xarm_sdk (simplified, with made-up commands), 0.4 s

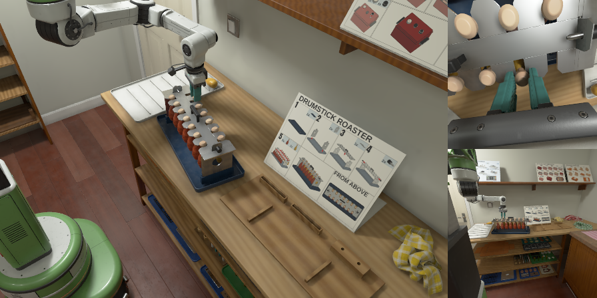R 701 -207 1071, 2 7 -100, 23 97 8, 23. Base. Camera 31 -1208 1905, 46 57 -68, 78 -63 0
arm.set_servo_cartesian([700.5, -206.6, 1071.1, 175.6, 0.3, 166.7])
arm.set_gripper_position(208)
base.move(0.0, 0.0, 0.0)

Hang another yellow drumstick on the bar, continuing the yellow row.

arm.set_servo_cartesian([690.3, -204.2, 1066.1, 174.9, 0.0, 166.7])
arm.set_gripper_position(344)
base.move(0.0, 0.1, 0.0)
